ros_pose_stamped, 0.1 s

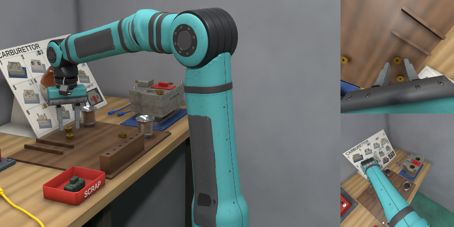R 656 121 45, 0 0 -100, 24 97 0, 38. Camera -736 672 539, 80 -53 -30, -55 -83 0
pose: {position: {x: 0.6563, y: 0.1207, z: 0.0453}, orientation: {x: -0.123, y: -0.992, z: 0.001, w: 0.001}}
gripper: {position: 0.0380}

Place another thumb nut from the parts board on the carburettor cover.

pose: {position: {x: 0.6560, y: 0.1202, z: 0.0331}, orientation: {x: -0.123, y: -0.992, z: 0.001, w: 0.001}}
